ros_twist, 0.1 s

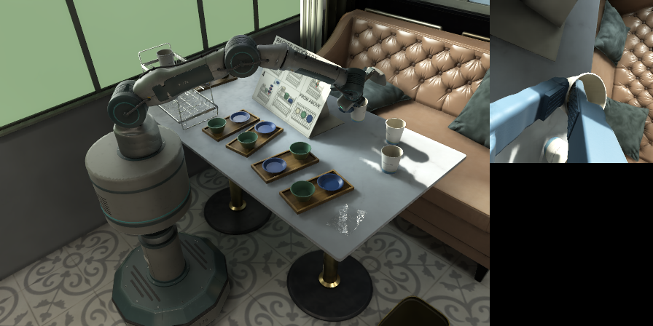R 762 -352 876, 55 39 -74, 83 -14 54, 6. Base. Camera -389 -1217 1717, 46 64 -62, 78 -63 -7

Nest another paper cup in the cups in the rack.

twist: {linear: {x: -0.157, y: -0.010, z: 0.184}, angular: {x: -0.06, y: 0.16, z: 0.17}}
gripper: {position: 0.004}
cmd_vel: {linear: {x: 0.000, y: 0.000}, angular: {z: 0.00}}
